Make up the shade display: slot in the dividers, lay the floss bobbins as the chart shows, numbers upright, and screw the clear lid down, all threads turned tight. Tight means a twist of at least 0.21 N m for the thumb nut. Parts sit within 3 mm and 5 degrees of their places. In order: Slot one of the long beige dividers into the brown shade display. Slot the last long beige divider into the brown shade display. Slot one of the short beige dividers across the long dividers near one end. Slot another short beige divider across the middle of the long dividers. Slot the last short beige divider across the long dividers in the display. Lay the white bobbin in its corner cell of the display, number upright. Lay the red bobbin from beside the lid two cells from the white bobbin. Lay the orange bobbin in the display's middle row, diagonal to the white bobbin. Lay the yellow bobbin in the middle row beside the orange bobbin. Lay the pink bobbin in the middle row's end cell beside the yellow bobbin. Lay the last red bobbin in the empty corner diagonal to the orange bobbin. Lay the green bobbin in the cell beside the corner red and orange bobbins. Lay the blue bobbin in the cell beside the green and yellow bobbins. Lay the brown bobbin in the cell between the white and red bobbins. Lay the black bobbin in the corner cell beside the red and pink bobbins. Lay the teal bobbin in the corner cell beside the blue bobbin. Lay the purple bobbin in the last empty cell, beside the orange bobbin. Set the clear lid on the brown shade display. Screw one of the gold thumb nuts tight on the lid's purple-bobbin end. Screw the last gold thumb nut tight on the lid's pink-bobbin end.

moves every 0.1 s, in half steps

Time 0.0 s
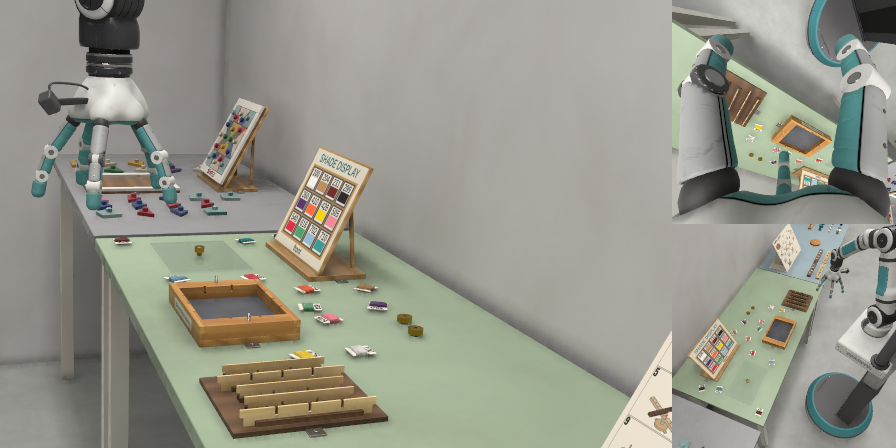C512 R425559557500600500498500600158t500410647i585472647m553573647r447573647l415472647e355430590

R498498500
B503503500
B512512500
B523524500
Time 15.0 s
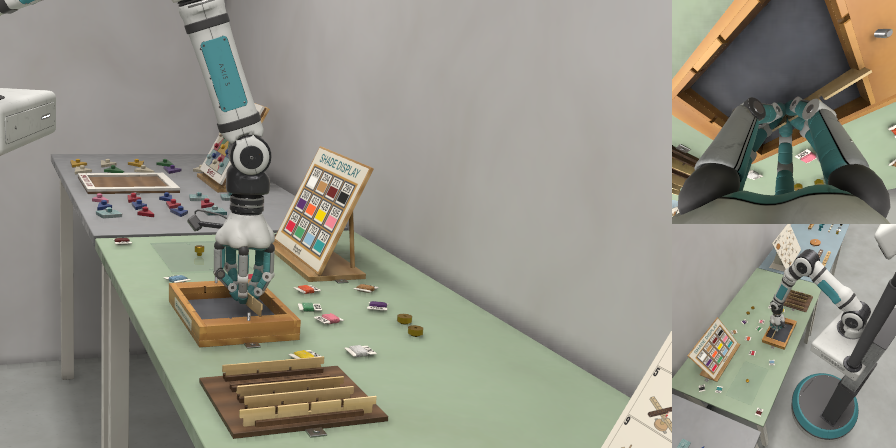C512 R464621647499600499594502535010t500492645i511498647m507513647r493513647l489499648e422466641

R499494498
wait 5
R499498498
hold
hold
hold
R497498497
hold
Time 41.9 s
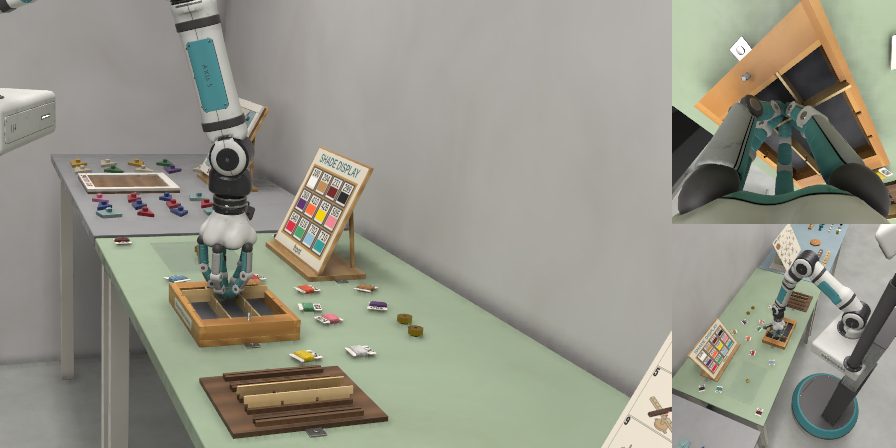C512 R455622658497600509533509406013t500489645i507499648m507514646r492514647l491498647e420465645

hold
R497500497
R498500493m499495498
R498500493
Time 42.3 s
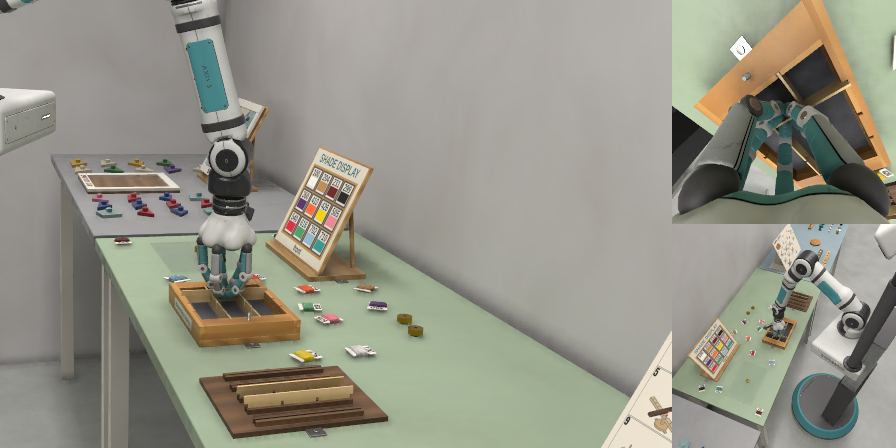C512 R455622658497600509534509406012t500489645i507499648m508514646r492514647l491498647e420465645

R499502496
R498504500
R498504500
R498502500
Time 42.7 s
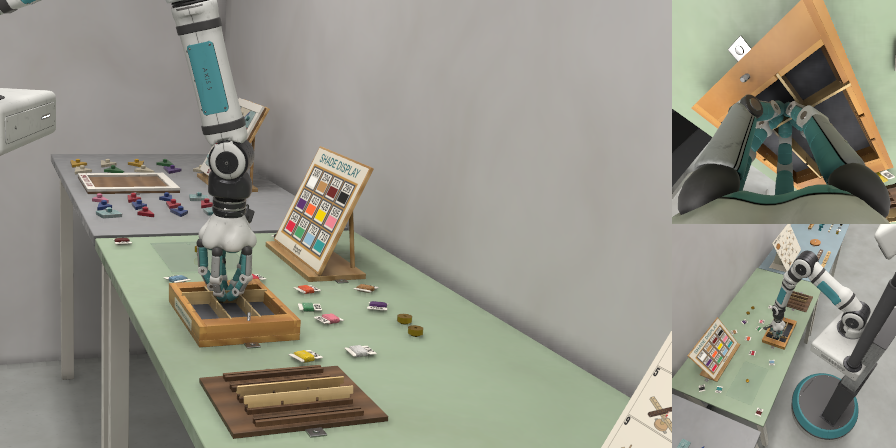C512 R455624658497600509534509406012t500489645i507499648m508514646r492514647l491498647e421466645

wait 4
Rt500501499i498505498m499496498r501495498l503502498
Rt500496500i505503499m501498499r499498499l497500499
Rt500491500i512500499m503501500r497501499l491498500
Rt500490500i514499499m503502500r497501500l489498500
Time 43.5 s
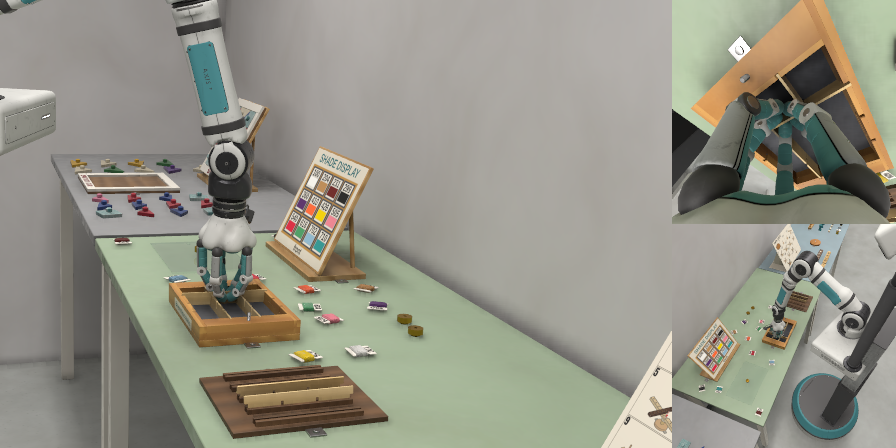C512 R455624658497600509534509406015t500486645i509498648m508514646r492514647l490498646e421466645

Rt500493501i513498500m503501501r496501501l490497501
Rt500498501i513497501m503501501r497501501l491497502
R499488498i512496502m501500500l492497503
R499464498i512496504l492496504
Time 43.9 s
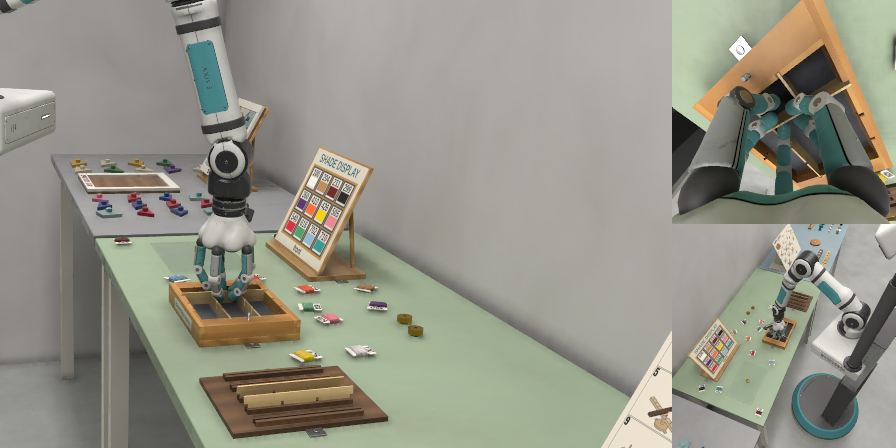C512 R455622658497600509534509406025t500479646i517496644m512516647r488516647l483495645e420465645

R507452473t500501501i509496504r500500499
R523458427498498500500t500501500i500499501l500499500
R534474389i495501500l503501499
R540488374498500500500t500501500r501500500
